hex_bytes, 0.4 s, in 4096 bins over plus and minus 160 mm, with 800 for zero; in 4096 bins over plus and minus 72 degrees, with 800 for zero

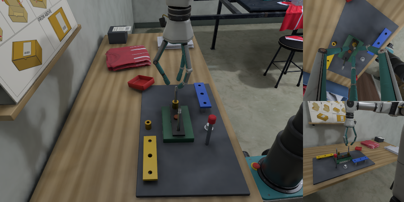R 64 380 550, -1 100 -1, 100 1 -1, 34, tips 0 -24 199, 20 11 199, -20 11 200. Camera 542, -2 64 77, 100 4 0

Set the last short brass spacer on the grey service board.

80A80781D800800801CEA800800800800800800800800800
